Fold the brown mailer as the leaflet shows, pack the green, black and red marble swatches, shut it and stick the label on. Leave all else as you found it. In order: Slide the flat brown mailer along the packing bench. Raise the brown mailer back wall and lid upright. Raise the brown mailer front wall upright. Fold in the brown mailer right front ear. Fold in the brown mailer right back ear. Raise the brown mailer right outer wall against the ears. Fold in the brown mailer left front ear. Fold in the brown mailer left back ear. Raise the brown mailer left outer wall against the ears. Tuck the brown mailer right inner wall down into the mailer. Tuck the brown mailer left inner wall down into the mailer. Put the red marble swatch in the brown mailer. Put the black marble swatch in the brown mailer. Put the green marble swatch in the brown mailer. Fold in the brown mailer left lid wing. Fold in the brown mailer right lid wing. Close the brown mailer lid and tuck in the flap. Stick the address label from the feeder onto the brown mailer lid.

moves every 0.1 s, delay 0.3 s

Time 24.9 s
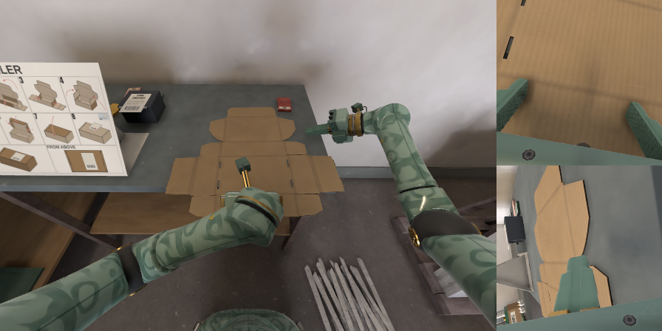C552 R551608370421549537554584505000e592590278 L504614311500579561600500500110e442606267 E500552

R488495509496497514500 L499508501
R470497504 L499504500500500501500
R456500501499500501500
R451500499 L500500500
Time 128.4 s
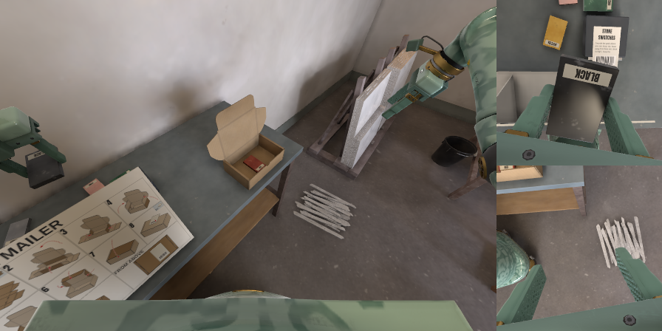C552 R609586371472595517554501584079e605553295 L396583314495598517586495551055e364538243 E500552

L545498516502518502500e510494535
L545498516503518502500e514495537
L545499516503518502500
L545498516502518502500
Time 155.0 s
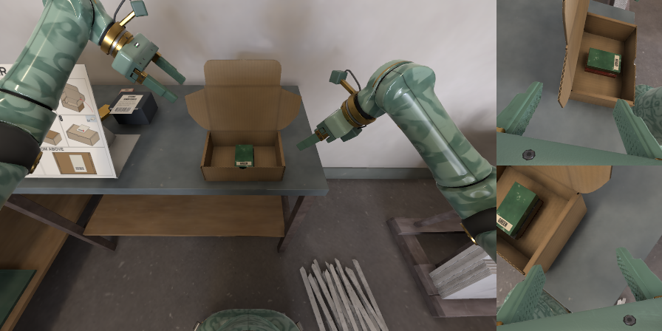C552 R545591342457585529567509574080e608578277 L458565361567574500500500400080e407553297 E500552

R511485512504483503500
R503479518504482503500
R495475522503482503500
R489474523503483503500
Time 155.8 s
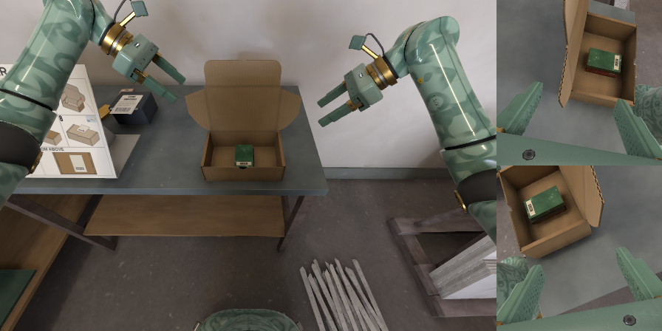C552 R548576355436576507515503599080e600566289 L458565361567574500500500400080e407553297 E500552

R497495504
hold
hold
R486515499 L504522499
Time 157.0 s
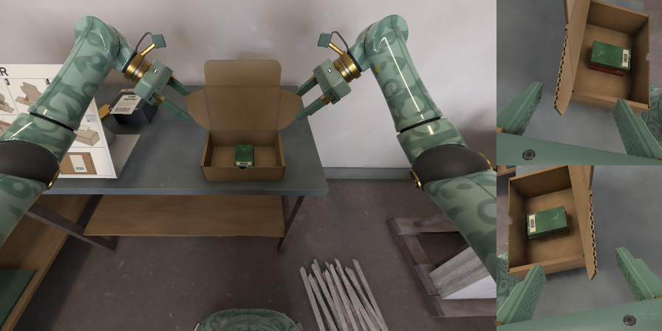C552 R535580361433574500500500600080e587566296 L463579361567574500500500400080e409562295 E500552

R500499499500500500471 L500499499500500500462
hold
hold
hold
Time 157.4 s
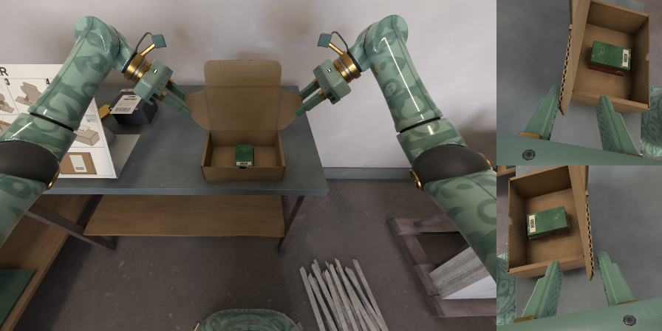C552 R535580361433574500500500600032e587566296 L463579361567574500500500400030e409562295 E500552

R500499500500500500470 L500499499500500500470
hold
R500499499
hold
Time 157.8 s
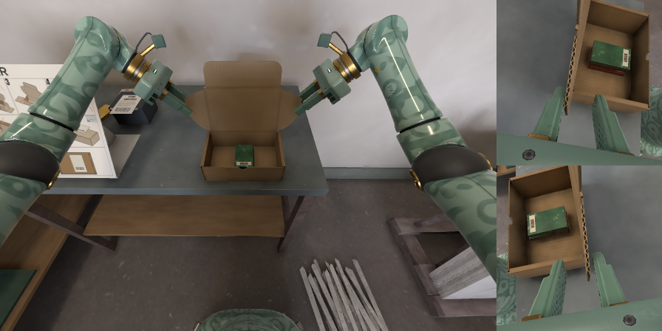C552 R535580361433574500500500600003e587566296 L462579361567574500500500400003e409562295 E500552

R500499498501501500500 L501499499500499500500
R500500495502508500500 L500500496502493500500
R500500492504514500500 L500500492503486500500e482520483
R499500490505516501500 L500500490504483500500e481522479
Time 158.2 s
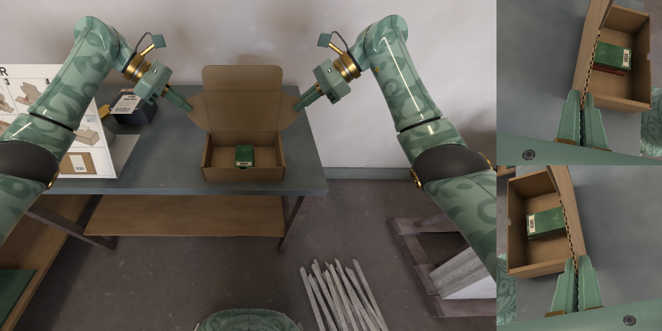C552 R535580361433574501501500600002e587566296 L463579361567574500501500400002e409562295 E500552

R499501490504517501500 L501501490504482499500
R499501490504517501500 L501501490503482499500
R498501490504517502500 L501501490503483499500
R498502490504517502500 L501502491503483499500
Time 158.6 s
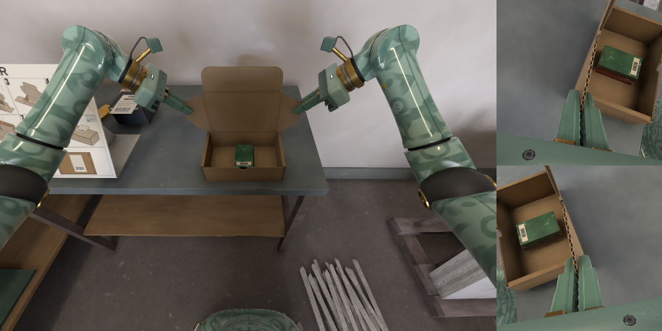C552 R535580358435573522525494597002e594576288 L463579358565573522525507403002e400571286 E500552

R498502490504517502500e503518484 L502502491503483499500
R497502490504517502500 L502503491503483499500
R497502491504516502500 L502503492503483498500
R496503491503516503500 L503503492503482498500
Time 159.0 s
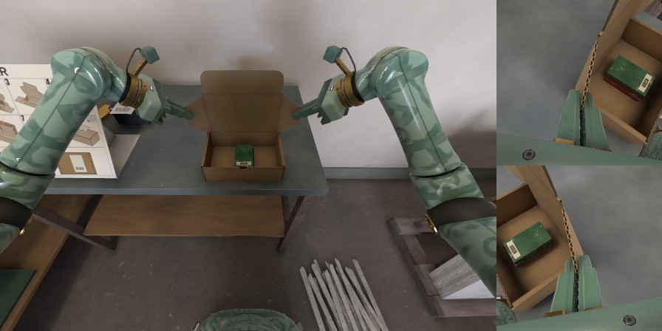C552 R534581354442569544550488586002e597584280 L464580354559568544550512414002e395576278 E500552

R496503492503516503500 L503504492502482498500
R496503492503516503500 L503504493503483497500e507515493
R495503492503516504500 L504505493503484497500e511517494
R495504493503516504500 L504505494503484497500
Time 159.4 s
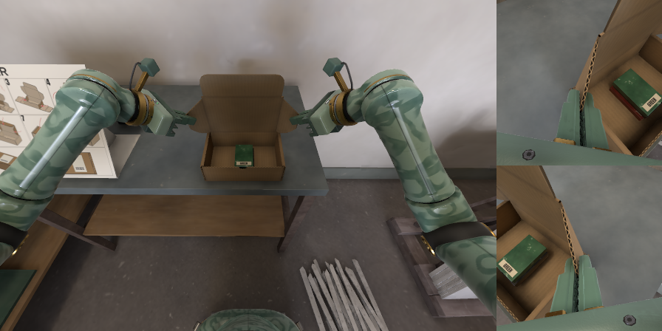C552 R532582350452563560569486571002e597589275 L466580350549563560569515429002e393580274 E500552

R495504494503516504500 L504505494503483497500
R494504494503516504500 L505505495503483496500
R494504495503517505500 L505506495503483496500
R494504495503516505500 L506506496503483496500
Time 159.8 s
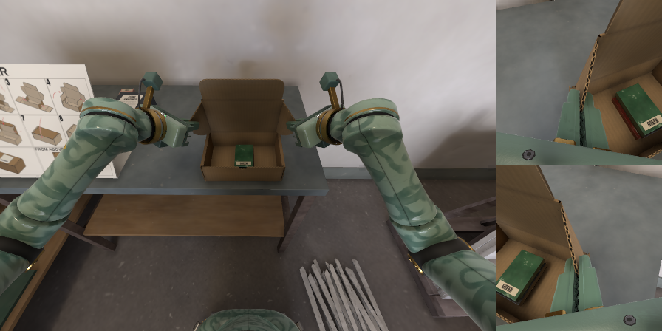C552 R530583347465556575586486550002e592597270 L468581347536555575585514450002e397587271 E500552

R494504496503516506500 L506506496503483495500
R494503496503516506500 L506506497502484495500
R494503497503516506500 L506506497502484495500
R494503497503516507500 L506506497503484495500
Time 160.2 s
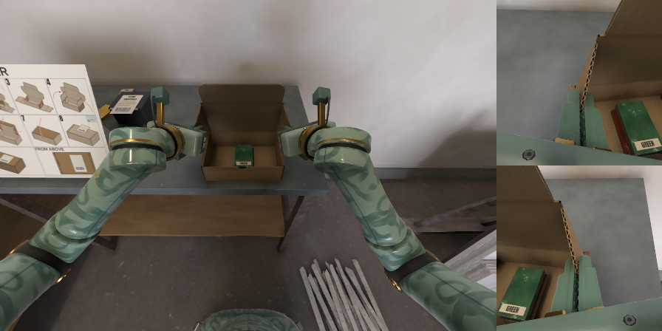C552 R528584345482548586596491525002e581604265 L470583345518547586596508475002e407596269 E500552

R495503497504514507500 L506507497504485495500
R497505496507508504500 L503508496507491497500
R500507494511502501500 L500511495510498500500
R501509493512499500500 L499512494511500502500e476498489
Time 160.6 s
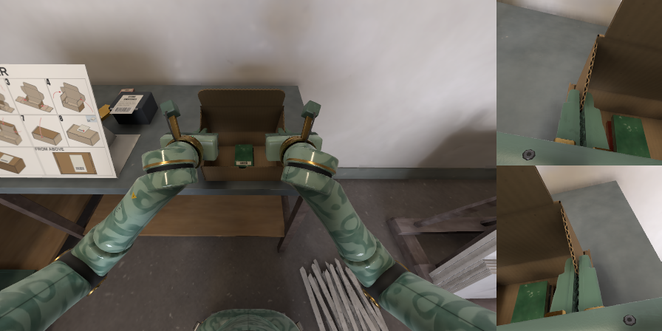C552 R525586343501540592600501498003e568610259 L473584343499539592600498502002e423605265 E500552

R501509493512500500500 L499512494512499502500
R501510494513500500500 L499513495512499501500
R501509495512500500500 L499512496511499501500
R501505497507500500500 L499508498506499501500
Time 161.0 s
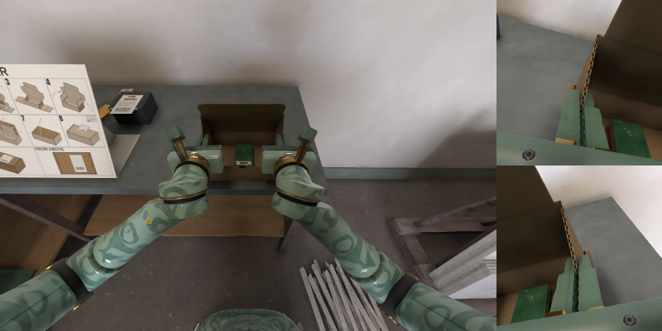C552 R524590341502522598600502497002e577611254 L473588341498521598600497502002e414605260 E500552

hold
L499503500
hold
R500500499499500500522
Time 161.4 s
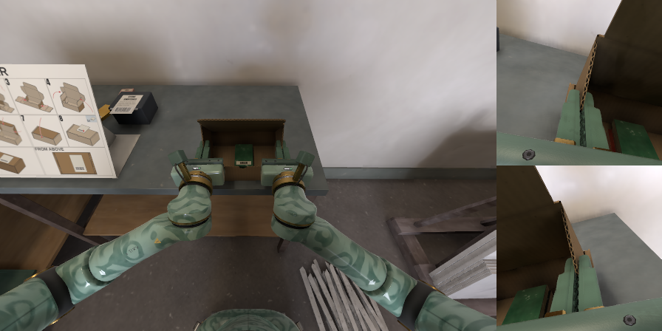C552 R525592340502510599600502498002e582611251 L473590340499509600600497502002e411605257 E500552

hold
hold
hold
R500499497
R501497479e504503489
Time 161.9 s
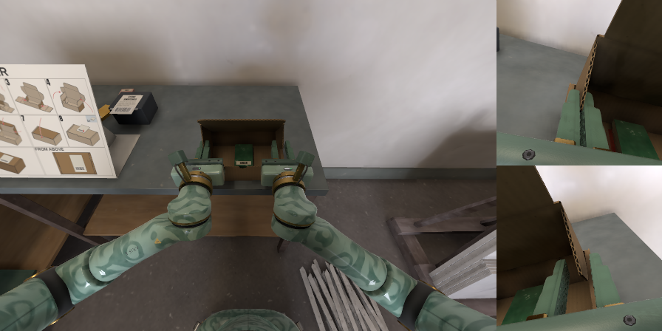C552 R525592340502510599600502498024e582611251 L473590340499509600600497502002e411605257 E500552

R504497464500499500476e510503479
R517498476498495499500e530494484
R528498496496491497500e548482497
R522492507494492497500e535482509
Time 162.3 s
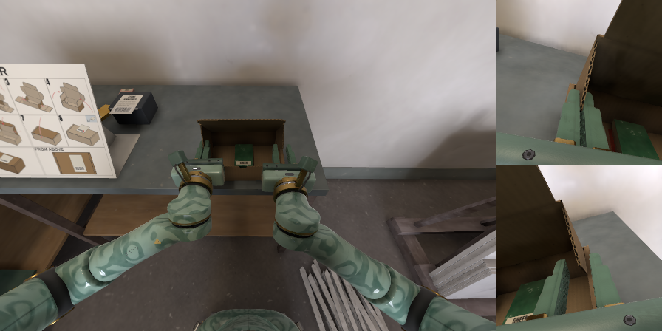C552 R525591331501511599600502498016e584611245 L473590340499509600600497502002e411605257 E500552

R509486510491495498500
R502484510490496498500
R502483509490496498500
R502481507490496498500
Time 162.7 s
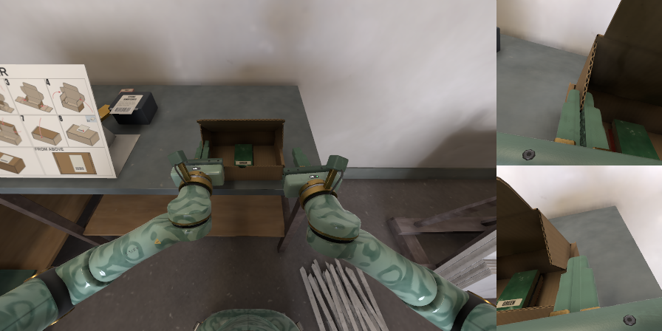C552 R534588332491521597600499510000e597605248 L473590340498509600600497502002e411605257 E500552

R501480505490496498500
R500479505490496498500e487493527
R500477504490496499500e485490530
R499468502489492499500e483485536
